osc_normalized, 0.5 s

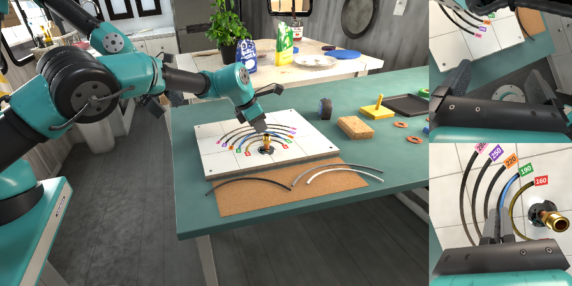R 838 98 940, 44 -2 -90, -5 -100 0, 5. L 566 144 1049, 51 -46 -73, -56 -82 12, 94. Camera 572 -525 1327, 14 83 -54, 97 -23 -10

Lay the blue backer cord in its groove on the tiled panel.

[0.002, 0.051, -0.108, 0.000, 0.000, 0.000, 0.85, 0.000, 0.000, 0.000, 0.000, 0.000, 0.000, -1.00]
